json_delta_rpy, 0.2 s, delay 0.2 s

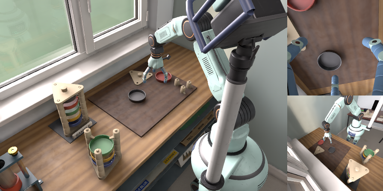R 534 -163 149, 1 0 -100, -69 73 0, 123, tips 0 -70 147, 60 35 147, -60 35 147. Base. Camera -195 761 1041, 50 -56 -66, -74 -67 2

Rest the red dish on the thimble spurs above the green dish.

{"arm": {"position": {"x": 14.5, "y": -44.1, "z": -9.8}, "rotation": {"roll": -0.3, "pitch": -0.2, "yaw": -1.3}}}
